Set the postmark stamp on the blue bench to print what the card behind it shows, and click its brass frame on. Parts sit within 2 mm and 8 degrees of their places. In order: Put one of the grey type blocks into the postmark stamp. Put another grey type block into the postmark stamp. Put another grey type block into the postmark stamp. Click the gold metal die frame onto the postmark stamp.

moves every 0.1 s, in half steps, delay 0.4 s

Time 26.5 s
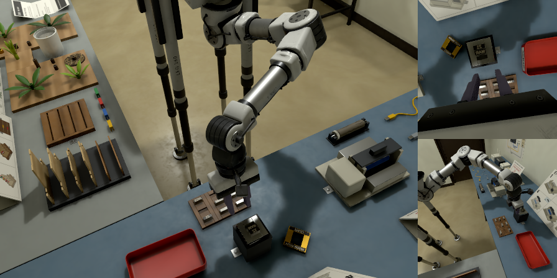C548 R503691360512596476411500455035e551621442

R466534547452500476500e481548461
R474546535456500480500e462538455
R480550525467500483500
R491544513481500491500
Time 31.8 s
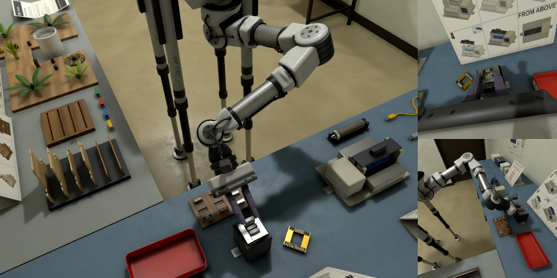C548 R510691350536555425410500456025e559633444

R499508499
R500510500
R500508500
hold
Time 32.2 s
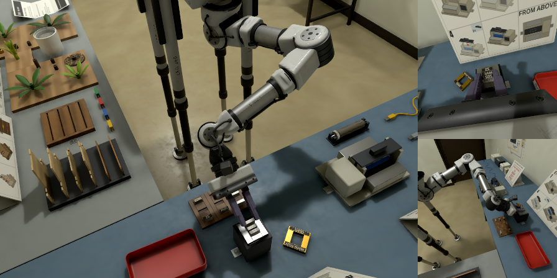C548 R510693350536555425410499456025e559634444

hold
R500502500501500501510
hold
hold
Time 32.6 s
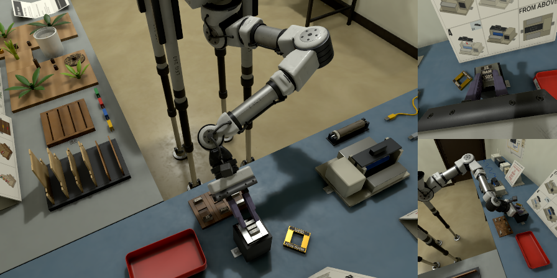C548 R510695350536555424410499456025e559634443

hold
hold
hold
R500484500
R506468500500502500537
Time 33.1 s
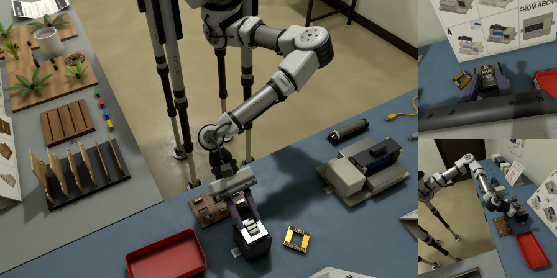C548 R510695350536555425410499456035e559634443

R526466501500508500500
R548474500503518500500
R571490499507536501500
R582500498507552501500e575484605
R586512500504560501500e567486608
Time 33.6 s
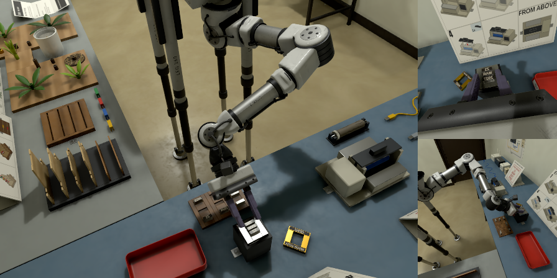C548 R510692350535555425410499457035e559633444

R582522501503562500500e552494595
R568538502499558501500e530492565
R552546501496554502500
R541552502494548500500
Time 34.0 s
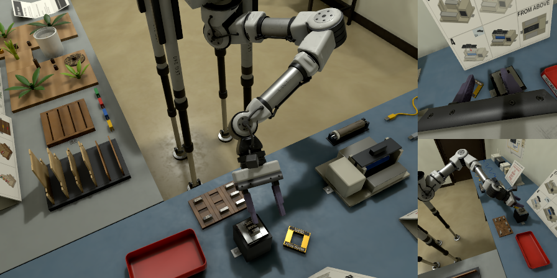C548 R523689349517558420402500479065e572629460

R530554500492540500500
R518552500494528500500
R507542501497514500500
R500526500
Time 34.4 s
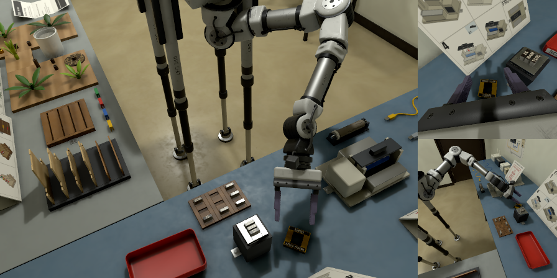C548 R537696350483558420402499521072e577625474

hold
hold
hold
R493512496501502501500
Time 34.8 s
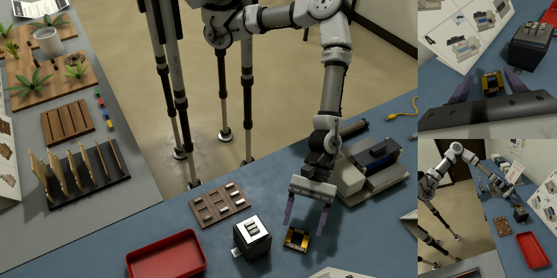C548 R541707350466554423409501541072e572620467

R487526491503502503500
R487536491
R494536495
R499528499501500501500
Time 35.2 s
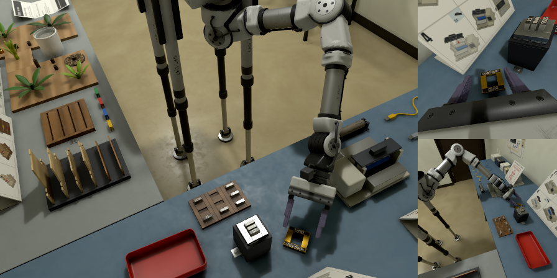C548 R541708350466554423409501541072e573622467

R500520500
hold
hold
R500500500
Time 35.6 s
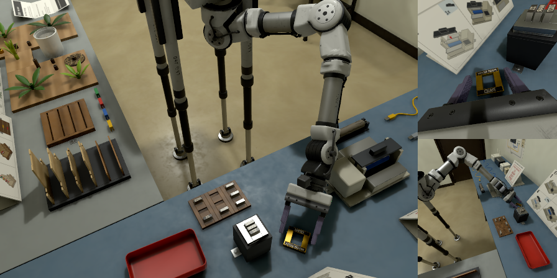C548 R539715349465555424409499542072e573627464

R500500500500500500474
hold
R500500500
hold
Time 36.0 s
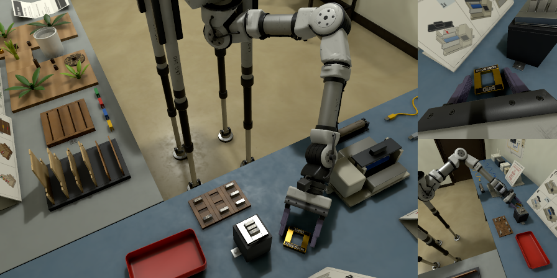C548 R539717349464555425409498542072e573629463

hold
hold
hold
hold
R499484501
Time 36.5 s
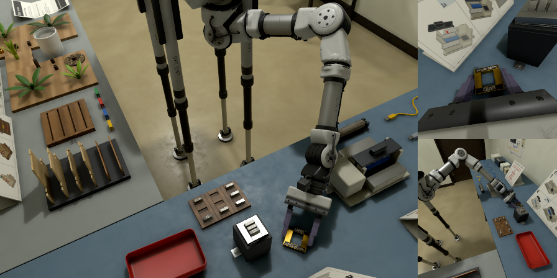C548 R539717349464555425409498542057e573629463

R497464500500496500500
R497436497501484499500
R493422499506470500500e529506548
R484418499507460498500e539542549
R479418497504452498500e528554523
R463424493501444499500e505540486
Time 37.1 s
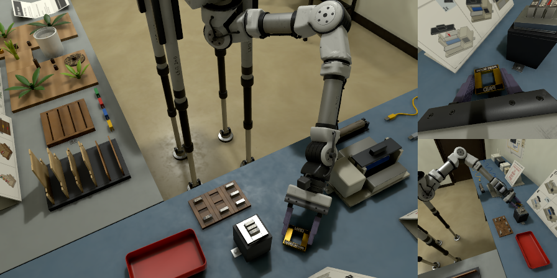C548 R539714348465555424409498541057e573627464

R442432493499440499500e476518443
R423452493494440497500e451506413
R415474493491440498500e428502392
R418492496491450498500e419500395
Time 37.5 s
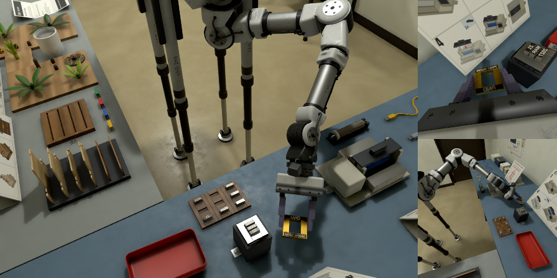C548 R536697348487559420401499515057e579632472

R428502497493466499500e425494416
R450512498496482499500e448496448
R473518500
R490514499
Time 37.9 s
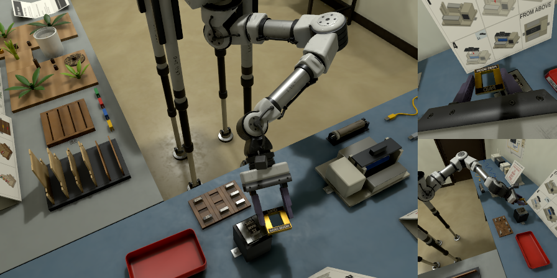C548 R523687347523557421404499472057e570634457

hold
hold
hold
R500502500
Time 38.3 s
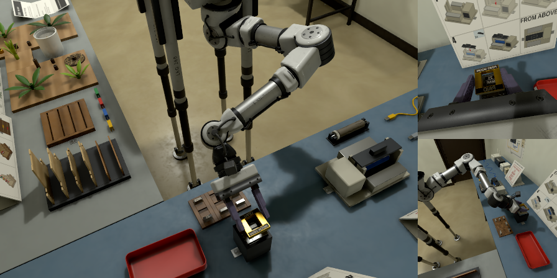C548 R512689346536555425410499456057e560634444

R499506501500500497500
R499510501498500496500
R499510501
R500508500
R500508500
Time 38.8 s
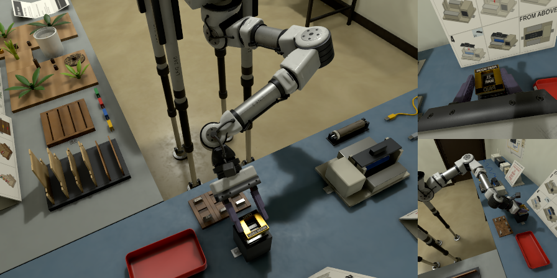C548 R511690346536555425410499456057e559635444

R500508500
R500508500
R500508500
R500508500
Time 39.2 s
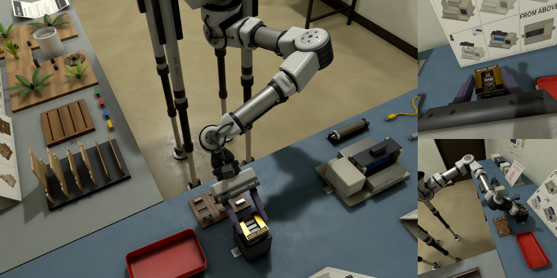C548 R511692346537554424410500456057e559636443

R500510500
R500514500
R500518500
R500522500
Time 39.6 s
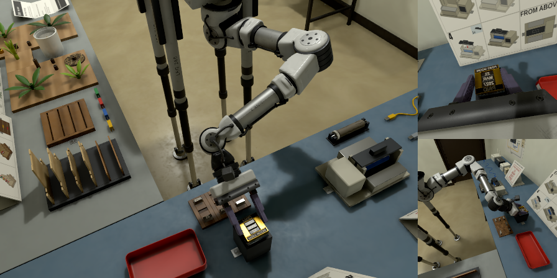C548 R511694346537554424410500456057e559637443

R500526500
R500528500
R500502497503500500500
hold
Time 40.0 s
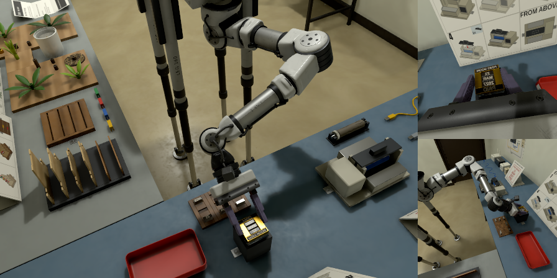C548 R511694346537553423410500456057e559637443

R500502500
hold
hold
hold
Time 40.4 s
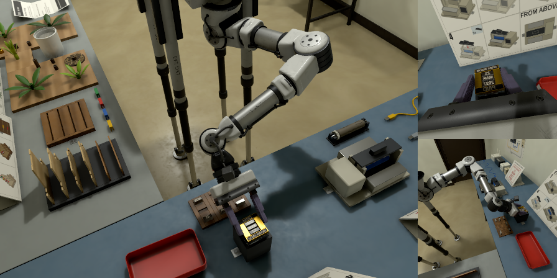C548 R511694346537552423410500456057e559638443

R500502500504500501517
hold
R499504501
hold
hold
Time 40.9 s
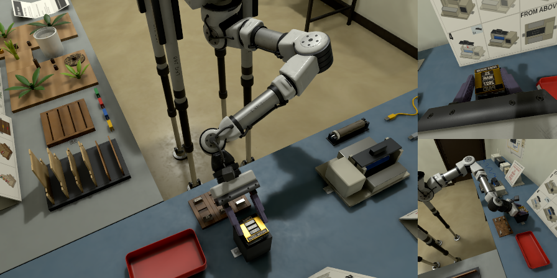C548 R511694346537552423410500456057e559638443

hold
R501494499
R501478499
R500460503
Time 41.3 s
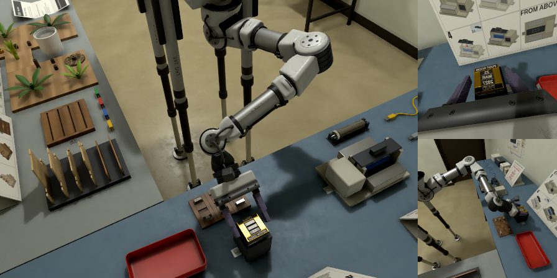C548 R511695346537554424410500456074e559638443

R498442520
R498430536
R498438550e516452533
R497454557
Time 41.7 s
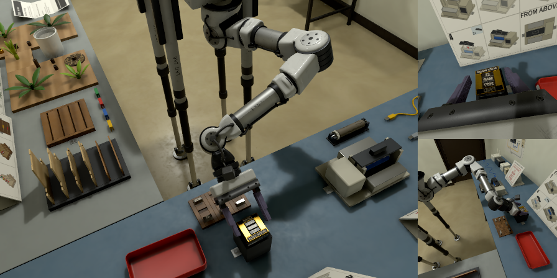C548 R511692346537554424410500456074e559637443

R498470550
R498482536
R500494518
hold
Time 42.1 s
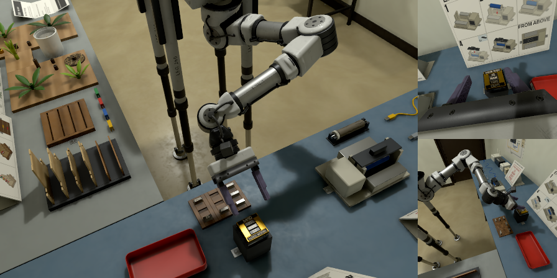C548 R511679354537554424410500456074e561629448

hold
hold
hold
R499500499
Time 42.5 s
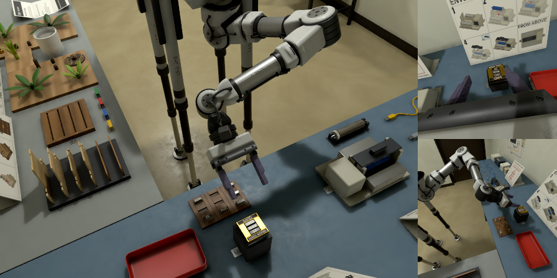C548 R511675361537554424410500456074e564625452

hold
hold
hold
hold
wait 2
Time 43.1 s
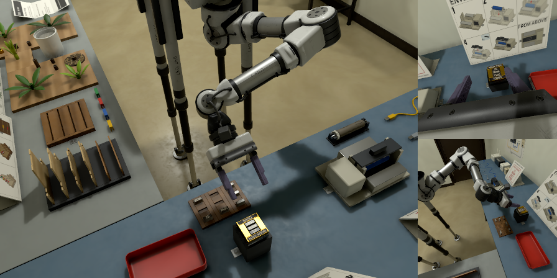C548 R510676361537554424410500456074e564625452

hold
hold
hold
hold
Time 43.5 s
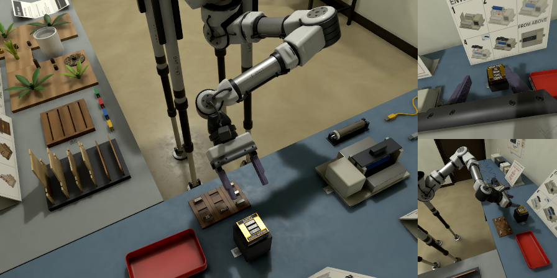C548 R510676361537554424410500456074e564625452

hold
hold
hold
hold
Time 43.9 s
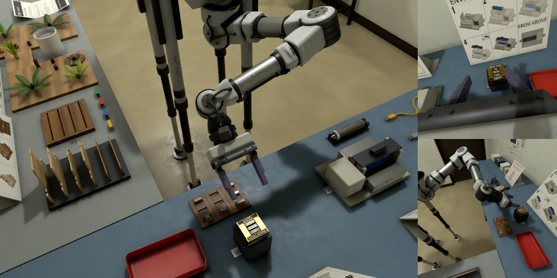C548 R510676361537554424410500456074e564625452

done
